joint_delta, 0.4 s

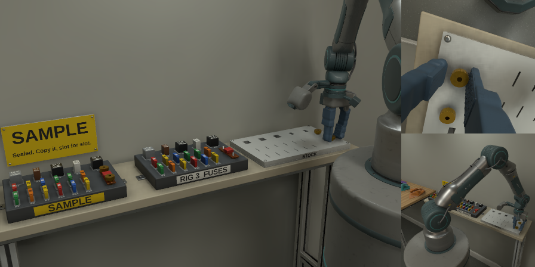R joints 39 49 99 5 34 -32, 476 -340 12, 1 6 -100, 19 98 6, 30. Torso joints 264. Base. Camera -322 745 489, 76 -56 -34, -59 -80 -2

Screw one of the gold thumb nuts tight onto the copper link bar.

R501501499500501499471 B500500500
